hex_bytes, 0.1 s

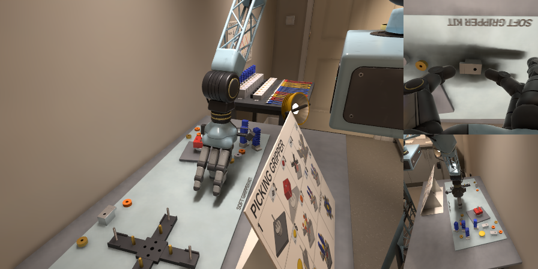R 45 456 688, -1 100 0, -42 -1 -91, 58, tips 0 -43 168, 30 115 164, 0 38 166, -30 116 164. Camera 505, -2 43 90, 100 4 0

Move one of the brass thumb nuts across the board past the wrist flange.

7AE7B4769800800800BD18008008008008008008007D6801800800800
